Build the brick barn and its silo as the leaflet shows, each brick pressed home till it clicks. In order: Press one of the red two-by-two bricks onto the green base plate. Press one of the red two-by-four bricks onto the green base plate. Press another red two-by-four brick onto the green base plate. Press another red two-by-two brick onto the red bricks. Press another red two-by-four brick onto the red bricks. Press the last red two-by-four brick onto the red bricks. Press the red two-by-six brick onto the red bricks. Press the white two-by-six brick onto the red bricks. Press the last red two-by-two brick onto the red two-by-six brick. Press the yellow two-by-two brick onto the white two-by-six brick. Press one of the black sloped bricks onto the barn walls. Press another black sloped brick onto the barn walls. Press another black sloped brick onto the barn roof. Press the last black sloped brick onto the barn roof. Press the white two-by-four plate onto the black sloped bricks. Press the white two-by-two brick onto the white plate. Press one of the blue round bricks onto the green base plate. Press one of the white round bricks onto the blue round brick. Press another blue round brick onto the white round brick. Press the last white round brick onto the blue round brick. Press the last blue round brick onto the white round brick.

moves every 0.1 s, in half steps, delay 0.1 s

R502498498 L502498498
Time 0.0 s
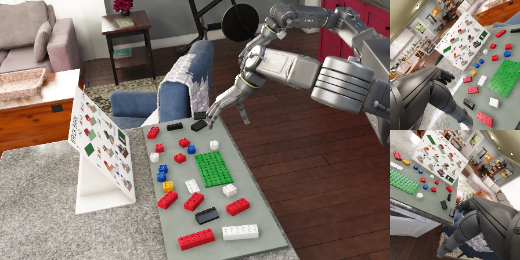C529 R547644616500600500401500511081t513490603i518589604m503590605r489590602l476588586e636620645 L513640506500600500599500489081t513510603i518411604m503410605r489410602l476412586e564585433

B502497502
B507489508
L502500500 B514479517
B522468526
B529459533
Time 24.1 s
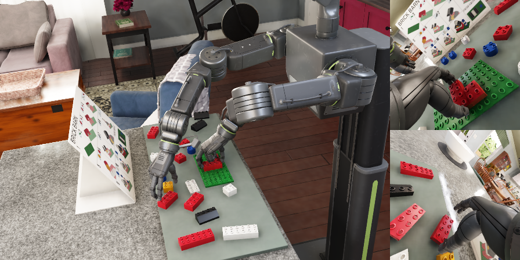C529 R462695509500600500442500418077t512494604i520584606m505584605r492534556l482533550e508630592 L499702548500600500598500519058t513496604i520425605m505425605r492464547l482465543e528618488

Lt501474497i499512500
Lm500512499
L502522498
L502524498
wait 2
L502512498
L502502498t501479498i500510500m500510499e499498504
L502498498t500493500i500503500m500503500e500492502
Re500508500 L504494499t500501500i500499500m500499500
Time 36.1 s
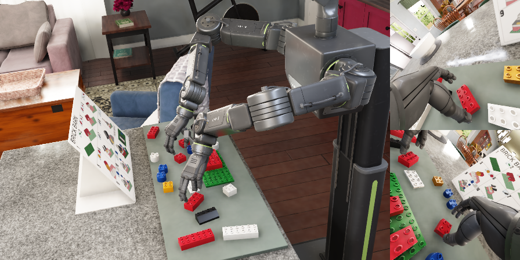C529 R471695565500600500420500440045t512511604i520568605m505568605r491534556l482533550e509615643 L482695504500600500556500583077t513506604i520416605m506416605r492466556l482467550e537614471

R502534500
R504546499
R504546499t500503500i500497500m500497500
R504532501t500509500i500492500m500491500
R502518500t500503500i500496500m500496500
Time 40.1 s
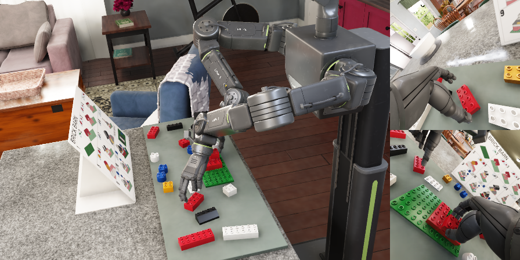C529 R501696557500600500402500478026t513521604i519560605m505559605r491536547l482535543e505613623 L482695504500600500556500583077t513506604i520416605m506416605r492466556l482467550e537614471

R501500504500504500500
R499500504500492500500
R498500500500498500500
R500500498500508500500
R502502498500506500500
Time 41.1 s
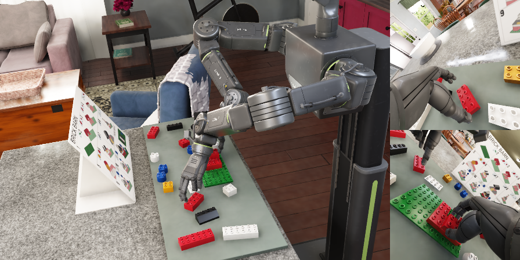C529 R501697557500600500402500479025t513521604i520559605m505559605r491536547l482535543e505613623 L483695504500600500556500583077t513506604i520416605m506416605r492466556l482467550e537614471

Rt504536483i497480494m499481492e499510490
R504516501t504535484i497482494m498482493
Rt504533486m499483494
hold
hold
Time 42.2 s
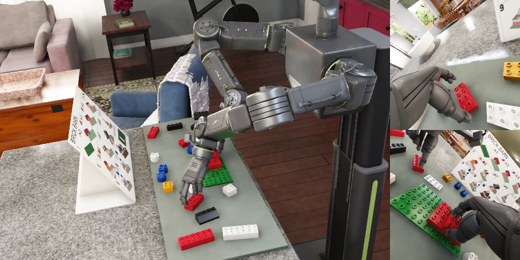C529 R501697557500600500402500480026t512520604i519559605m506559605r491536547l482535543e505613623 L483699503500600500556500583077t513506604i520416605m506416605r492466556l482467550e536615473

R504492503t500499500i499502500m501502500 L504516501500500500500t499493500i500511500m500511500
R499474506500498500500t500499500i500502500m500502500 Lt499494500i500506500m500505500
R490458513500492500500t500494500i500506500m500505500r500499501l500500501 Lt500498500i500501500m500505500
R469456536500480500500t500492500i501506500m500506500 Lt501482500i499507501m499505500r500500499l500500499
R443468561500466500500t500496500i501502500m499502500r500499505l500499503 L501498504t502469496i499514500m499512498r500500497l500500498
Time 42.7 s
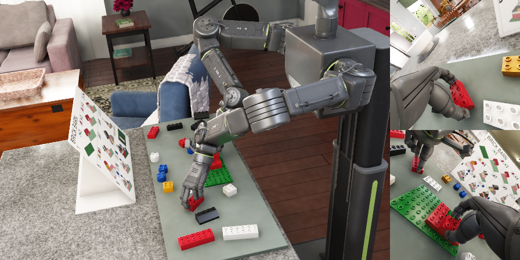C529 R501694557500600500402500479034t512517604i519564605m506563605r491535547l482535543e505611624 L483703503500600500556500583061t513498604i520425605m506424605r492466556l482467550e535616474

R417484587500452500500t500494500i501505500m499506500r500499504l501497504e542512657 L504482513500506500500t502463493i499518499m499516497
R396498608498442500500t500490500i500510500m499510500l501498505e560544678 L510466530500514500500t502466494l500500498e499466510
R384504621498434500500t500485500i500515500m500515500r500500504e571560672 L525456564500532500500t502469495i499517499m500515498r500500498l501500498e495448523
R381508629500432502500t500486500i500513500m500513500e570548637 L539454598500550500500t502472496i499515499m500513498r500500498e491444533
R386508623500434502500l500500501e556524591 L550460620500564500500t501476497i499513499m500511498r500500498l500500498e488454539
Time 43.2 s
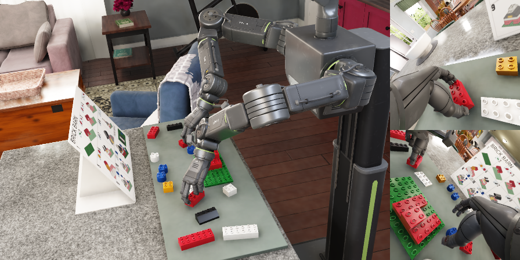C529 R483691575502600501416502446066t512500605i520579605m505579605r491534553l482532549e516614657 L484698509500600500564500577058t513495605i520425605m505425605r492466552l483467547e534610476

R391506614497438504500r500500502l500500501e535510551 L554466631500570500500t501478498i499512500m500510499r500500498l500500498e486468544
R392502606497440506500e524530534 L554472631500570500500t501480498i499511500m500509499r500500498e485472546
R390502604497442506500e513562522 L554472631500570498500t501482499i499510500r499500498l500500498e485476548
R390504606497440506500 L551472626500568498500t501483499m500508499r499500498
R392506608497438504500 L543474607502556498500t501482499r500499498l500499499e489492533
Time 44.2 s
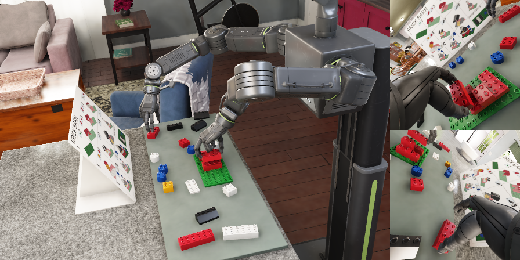C529 R444695615501600500475500403077t512494604i520584605m505584605r491534556l482532550e516632657 L499692547500600500598500519058t513496604i520425605m506425605r492465547l482465543e530606489

L503514505
L503508505t502475497
R502498498
hold
hold
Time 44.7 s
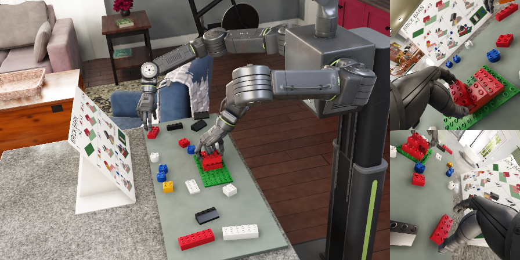C529 R443695616500600500478500403077t512494604i520584605m505584605r491534556l482532550e515632656 L499694548500600500598500519058t513495604i520425605m506424605r492464547l482465543e529608490

Lt502476497
hold
Lt502477498i498513500
hold
Lt501479498i499512500m500510499
Lt501478498
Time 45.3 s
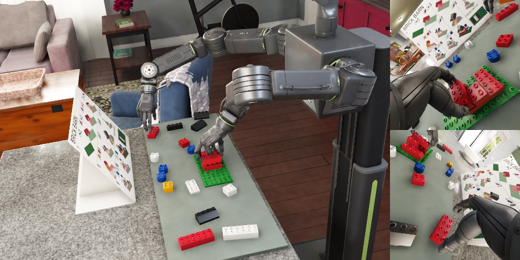C529 R443695616500600500478500403077t512494604i520584605m505584605r491534556l482532550e515632656 L499694548500600500598500519059t513496605i520425605m506425605r492464547l482465543e529608490

R505498497 Lm500511499
hold
hold
L502500498
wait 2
L502502502
L501504504
L501506504500502500500
hold
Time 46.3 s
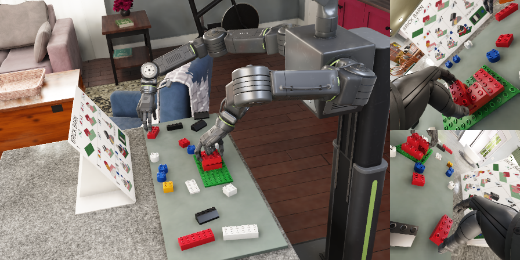C529 R443695616500600500478500403077t512494604i520584605m505584605r491534556l482532550e515632656 L499695549500600500598500519059t513496605i520425605m506425605r492464547l482465543e529608491

L504504501500500500500
L506502501502496500500
L502502500502500500500
L500500498500502500500
L500500498500502500500
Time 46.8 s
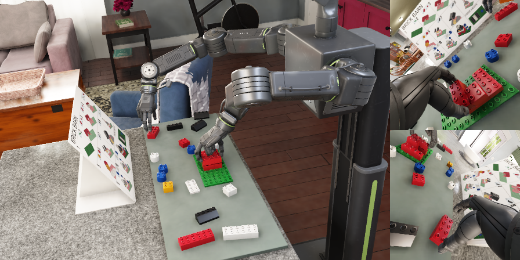C529 R443695616500600500478500403077t512494604i520584605m505584605r491534556l482532550e515632656 L499696549500600500598500519059t513496605i520425605m506425605r492464547l482465543e529609491

L502500498500498500500
L504502499
L502504498500500500500t501472496i499515499m499513498
L502512498t503462492i498520498m499518497
L503518496t503461491i498521498m499519496
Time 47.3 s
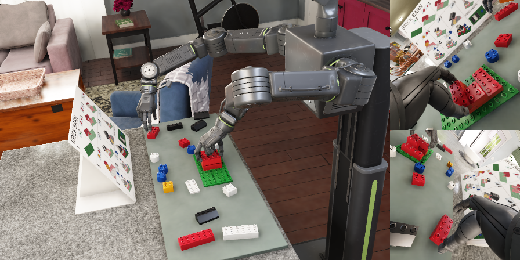C529 R443695616500600500478500403077t512494604i520584605m505584605r491534556l482532550e515632656 L499696549500600500598500519058t513495604i520425605m505425605r492464547l482465543e528609491

L503524496t503462492i499520498m500518497
L503528496500500500500t503463492i499519498m500517497
Lt502465493i499518499m500516498
L503522496t502467494i499517499m499515498
Lt502470495i499515499m500513498
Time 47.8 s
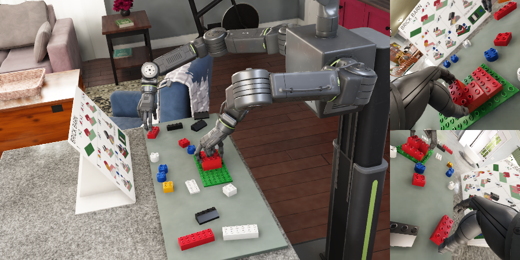C529 R443695616500600500478500403077t512494604i520584605m505584605r491534556l482532550e515632656 L498697549500600500598500518058t513495604i520425605m505425605r492464547l482465543e528611491

Lt502472497i499514500m500512499
Lt502474497i499513500m500511499
Lt502475497i499512500
R500500498 Lt501476497m500510499
R500516500 L503522496
R500534500 L503524496t502475498
R500546500 Lm500511500
R500546498t501503500i500497500m500497500 L503522496
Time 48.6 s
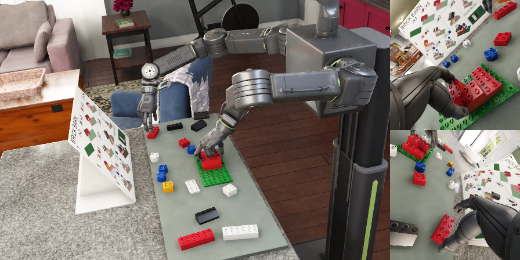C529 R443697616500600500478500403077t512494604i520584605m505584605r491534556l482532550e515634655 L499697549499600500598501518058t512496604i520425605m505425604r492464547l482465543e528611491

R500532498t501508500i500492500m500491500 L503512496e497502506
Rt500510500i500491500m500493500 L505500495t501480499i500510500m500509500e500494502
R500506498t500511501i500495501m500495500r500500499 L505494495t500493500i500503500m500503500e502490502
Rt499500500i500499500r500499500 L505492497t500501500i500499500m500499500
Rt500504500i500498500m500497500 L505490497i499499500m500499500
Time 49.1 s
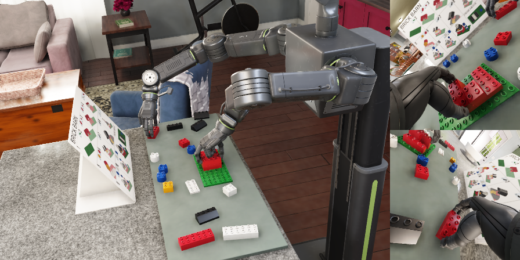C529 R443703616500600500478500403061t513503605i520577606m505577605r491534555l482532550e515637654 L499697549500600500598500519060t513497604i520424605m506424605r492464547l482465543e528610491

R505496497t501521498i499489499m500489499r500500499l500501499 L503486496t500501500i500498500m500498500
R511482491500504500500t503538493i499481499m500482497r500500497l501500498 L501472494500502500500t500502500i500498500m500498500
R523466481500512500500t503544489i498478498m500479496l501500498 L500460486500506500500t500506500i500495500m500495500r500501501l500500501
R549456456502530500500t503541490i498479498m499480496r500500497l501500498e527452554 L497458461500518500500t500507500i500494500m500494500r500503503
R576456432502546500500t502538491l501500498e537438566 L491464434500532500500t500494500i500505500m500504500r500502509l501502507
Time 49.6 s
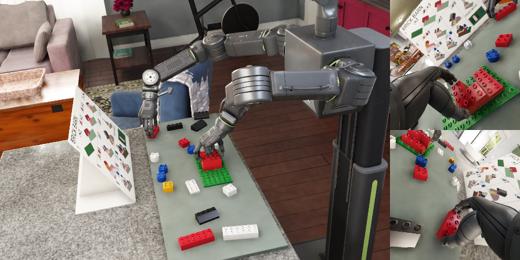C529 R444700615500600500474500403057t513505605i520575605m506575605r492533553l482533548e517634658 L498693548500600500599500517070t512502604i520420605m506420605r492465547l482465543e530606488

R595462412500558500500t502534493i499481499m499482497r500500498l500500498e536426558 L487480407500546500500t500486500i500513500m499512500e560494379
R606470406498562500500t502529495i500484499m500484498r500500498l500500498 L483492389500554500500t500487500m499513500e577526355
R609478400496562499500t501523498i500487500m500488499r500500498l500500498e515440520 L483500378500558500500t500491500i500505500m500505500r500499501e592550347
R611482399496562497500t501520498i500489500m500489499r500500498e509476509 L481506374500560500500t500499500i500502500l500500501e603556357
R609484400496562497500t500518499i499490500m500490499r500501498l500501499e500506500 L481508374500560502500t500494500i500503500m500503500e604550381
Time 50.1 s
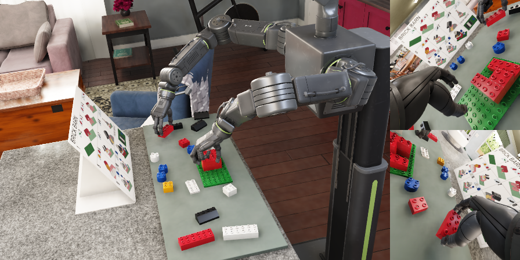C529 R461695599500600503440502420058t513504605i520575605m505575605r492533550l482533545e522621666 L495690529501600500599499485047t513489604i520431605m505430605r492466555l483467550e545609462

R607484400496566499500t500519498l500501499e484522484 L480508372500562502500t500501500i500501500m500501500e601540403
R605482398495570503500t501522498i499488500m500489499 L480508368500566502500t500501500m500501500e589530426
R601480397495570503500t501528496i499485499m500486498r500501499l500501499 L477506365500566502500t500502500e572526446
R597478401495568505500e442514413 L474506367502564502500e565544455
R591478410497562504500r500501499e436500394 L474504369501564504500e549564467
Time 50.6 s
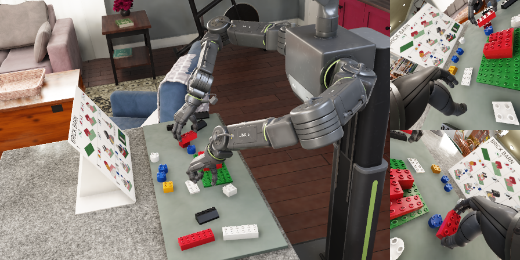C529 R482692580501600501412502453058t512504605i520575605m505575605r492534548l482534543e517625659 L491692504502600499584498446045t512489604i520432605m505431605r492466555l482467550e562616447

R579482426498552502500t502527497i499487500r500501499e443482391 L475506365502568502500
R562488444500540502500t502525497m500487498e453474401 L475506359502574502500
R539504465500526500500e468472425 L478506357504576503500
R521520481e479478447 L479504366504574503500
R509526491e487484460 L483504393503560505500
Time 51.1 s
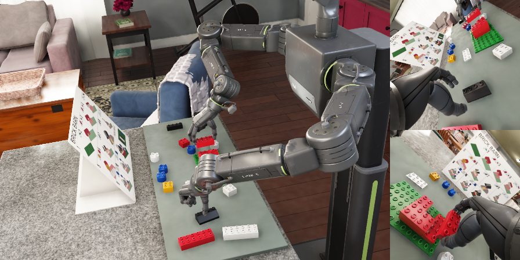C529 R495690566500600500402500481058t512504605i520575605m506575605r492535547l482535543e508621642 L486694476502600499552498415045t512489604i520432605m505431605r492466555l482467550e564628445

R505524497500502500500e492488471 L489504424502544502500
R504518499e493484475 L494504457502528502500
R504510499e495482479
Rt502524498i500488500m499488499r499501500
R502502500
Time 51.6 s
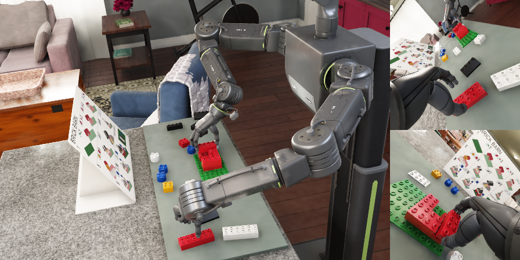C529 R495694565500600500402500482058t513504605i520575605m506575605r492536547l482535543e507618637 L483695463500600501529501404045t512489604i520432605m505431605r492466555l482467550e558631449

Rt502525497
Rt501527496i499486499m500487498
Rt501528496m500486498
hold
Rt501526497i499487500m499487498
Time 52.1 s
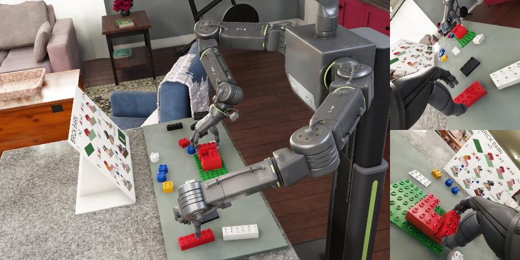C529 R495694565500600500402500482058t513504605i520575605m505575605r491536547l482535543e507618637 L483695463500600501529501404045t512489604i520432605m505431605r492466555l482467550e558631449

Rt501524497i499488500m499488498
R501500504t501523498i499489500m500489498
R501500506t501522498 L501496504498500500500
hold
hold
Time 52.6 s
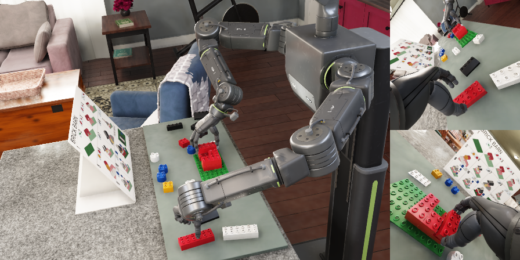C529 R495694565500600500402500482058t513504605i520575605m505575605r491536547l482535543e507618637 L483695463500600500529500404045t512489604i520432605m505431605r492466555l482467550e558631449

hold
L502498502
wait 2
R502500498500502500500
R503504494
R503506492
R501506492
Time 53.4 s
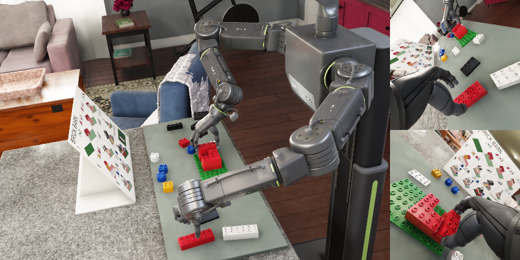C529 R495695565500600500401500483058t513504605i520575605m505575605r491536547l482535543e506618636 L483695464500600500529500404045t512489604i520432605m505431605r492466555l482467550e558631449

hold
R502504498
R502502500
R500502500500498500500
R504500503500500500500e499492492
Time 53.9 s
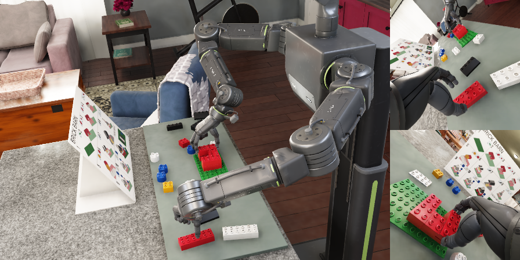C529 R495696564500600500401500483058t513504605i520575605m505575605r491536547l482535543e506619635 L483695464500600500529500404045t512489604i520432605m505431605r492466555l482467550e558631449

R506500503500502500500e499490490
R504502503e498482488
R500502502500498500500e499482490
R500502502500498500500
R502506502500500500500t502528496i499486499m499486498
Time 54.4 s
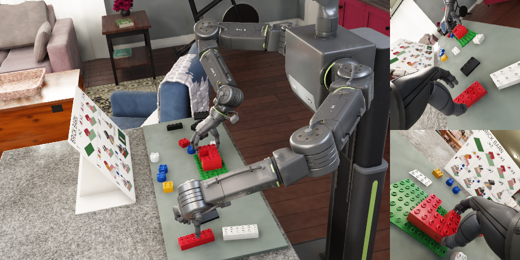C529 R495696564500600500401500483058t513504605i520575605m505575605r491536547l482535543e506616633 L483695463500600500529500404045t512489604i520432605m505431605r492466555l482467550e558631449

R502512502t503540491i499480498m499481496
R502518502i499479498m499480496
R501524504t503539491i499480499m500481497
R501528504t503537492i499482499m500482497
R501526504t503535493m500483498
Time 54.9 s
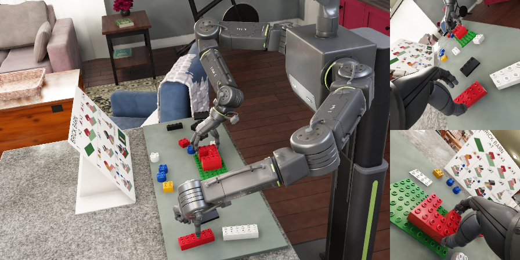C529 R495696564500600500401500483057t513505605i520574605m505574604r491536547l482535543e506616633 L484695464500600500529500404045t512489604i520432605m505431605r492466555l482467550e558631449

Rt502533494i499484499m500484498
R501522504t502530495i499485499m500485498
Rt502528497i499486500m500487499
Rt502526497i499488500m500488499
Rt502524498i499489500m500489499
Rt502523498 L500502502
R501524504 L502518502
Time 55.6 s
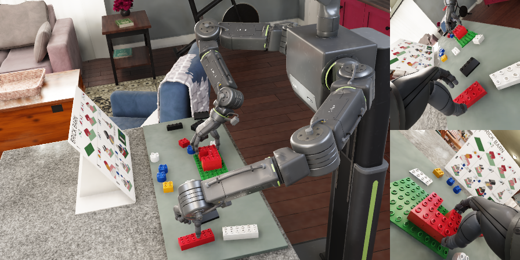C529 R495697564499600500401499483058t512504604i520574605m505575604r491536547l482535543e506617633 L484695464500600500529500404045t512489604i520432605m505431605r492466555l482467550e557631450

Rt502525498i499488500 L502534502
R501524504 L502546502500498500500
L502544502t500497500i500503500m500502500
R501512504 L502532502t500491500i500508500m500508500
R501500504t501520499i500491500m500491500 Lt500489500i500511500m500512500
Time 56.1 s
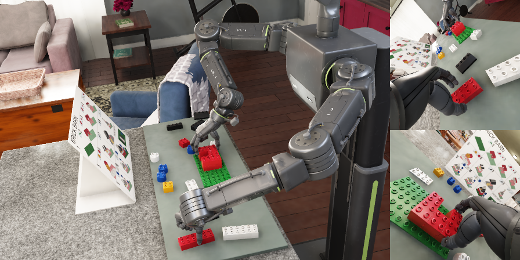C529 R495698564499600500401499483058t512504604i519574605m505574604r491536547l482535543e506618633 L484701463500600500529500404042t513488604i520434605m505433605r492466555l482467550e557634450

R501494504t500507500i500497500m500497500 Lt500495500i500502500m500502500
R501492504t500499500i500501500m500501500 Lt501483496i499508499m500507498r500500498l500500498
R503492505t500499500i500501500m500501500 L502500502t503469488i499515496m499513495
R503488505t500499500i500502500m500502500e502488502 L503496505t505462482i498521493m499519492r500500497l500500498
R501474506500498500500t500498500i500502500m500502500e505476507 L504478513500496500500t505464482l501500498
